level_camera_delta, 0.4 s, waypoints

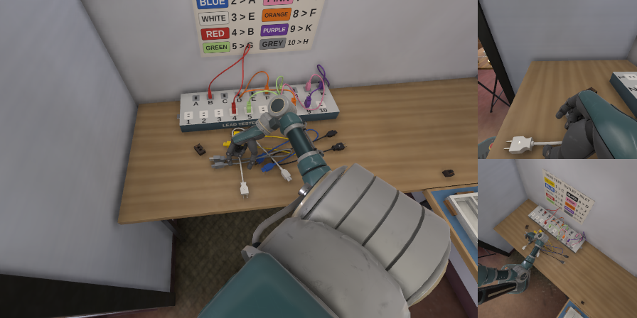R 3 635 385, -13 80 -58, -98 -1 20, 31, tips 15 15 124, 15 79 125, 6 44 75, -10 40 66, -21 39 59. Base. Head -45 57. Camera 693, 0 84 54, 100 0 0

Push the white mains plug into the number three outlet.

R505515475500500500492t500505500i500495500m500500500r500501500l500500500 B500500500
